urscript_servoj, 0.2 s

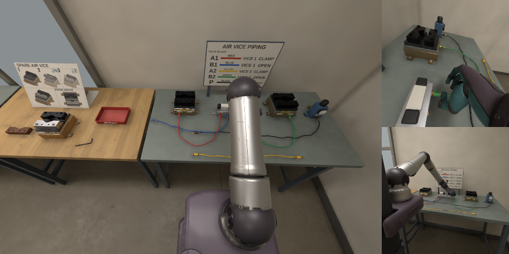R joints -1 66 -16 71 136 -39 -37, 676 -215 69, 38 -10 -92, -27 -96 0, 12, tips 17 28 106, 17 66 108, 6 44 73, -10 40 64, -21 39 58. Torso joints 805. Base. Head 2 54. Camera 17 156 821, 59 2 -81, 3 -100 0
servoj([-0.0216, 1.1567, -0.2866, 1.2457, 2.3804, -0.6759, -0.6437])
rq_move(223)
set_thumb([0.017, 0.028, 0.106])
set_index([0.017, 0.066, 0.108])
set_middle([0.006, 0.044, 0.073])
set_ring([-0.010, 0.040, 0.064])
set_little([-0.021, 0.039, 0.058])
set_torso([0.805])
set_base([0.000, 0.000, 0.0000])
set_head([0.0347, 0.9432])

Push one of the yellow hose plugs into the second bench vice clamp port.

servoj([-0.0092, 1.1039, -0.2934, 1.2934, 2.4442, -0.7911, -0.5689])
rq_move(224)
set_index([0.017, 0.065, 0.108])
set_middle([0.006, 0.044, 0.074])
set_ring([-0.010, 0.040, 0.065])
set_little([-0.021, 0.039, 0.059])
